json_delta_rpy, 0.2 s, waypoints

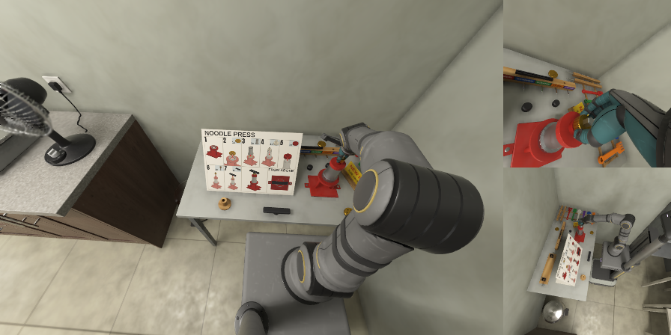R 448 -169 225, 0 2 -100, 69 -72 -1, 20, tips 11 22 104, 18 55 106, 3 55 105. Base. Head 3 54. Camera 13 161 737, 59 3 -81, 5 -100 0

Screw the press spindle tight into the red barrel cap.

{"arm": {"position": {"x": 0.2, "y": -2.1, "z": -0.4}, "rotation": {"roll": -1.3, "pitch": 0.5, "yaw": -53.5}, "grip": 0.08, "thumb": {"thumb_x": 5.0, "thumb_y": 18.9, "thumb_z": -6.0}, "index": {"index_x": -1.0, "index_y": -15.7, "index_z": -5.4}, "middle": {"middle_x": 0.9, "middle_y": -8.2, "middle_z": -3.7}}, "base": {"forward": -0.1, "left": 0.1, "turn_left": 0.0}, "head": {"pan": -0.1, "tilt": -0.1}}
